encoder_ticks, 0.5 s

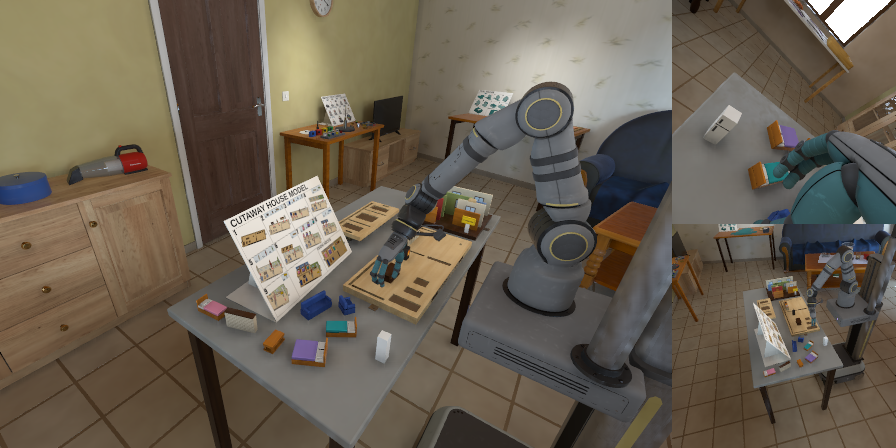R joints -21 14 -17 131 68 41 -123, 379 132 125, 1 -1 -100, 29 96 -1, 39, tips 12 14 104, 20 65 105, 5 65 105. Torso joints 577. Base. Camera 89 784 637, 51 -73 -46, -81 -58 2
1807,2208,1860,3543,2817,2514,645,39,12,14,104,20,65,105,5,65,105,577,0,0,2048

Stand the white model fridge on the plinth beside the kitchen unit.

1652,2263,1941,3515,2848,2494,618,39,12,13,104,20,65,105,5,65,105,576,0,0,2048
